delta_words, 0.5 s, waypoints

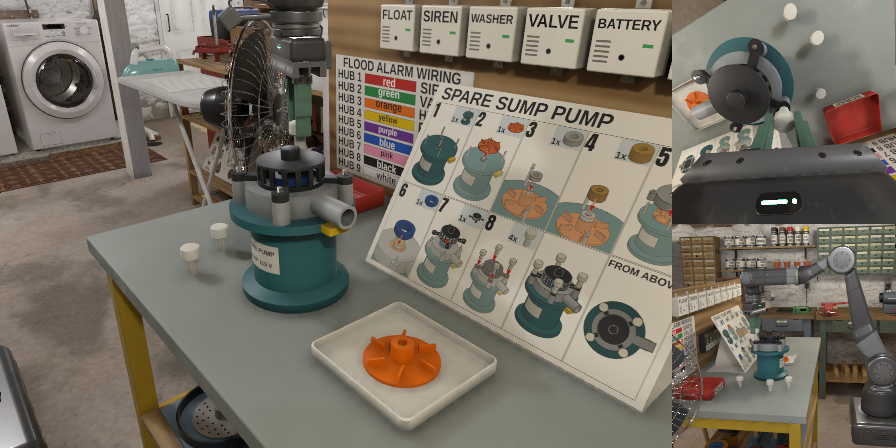R -53 176 740, 0 100 0, -34 0 94, 28. Base. Camera 396, 0 41 91, 100 1 0

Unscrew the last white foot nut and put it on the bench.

R left 30 up 35 near 17 cw 27 close 28 B500500500
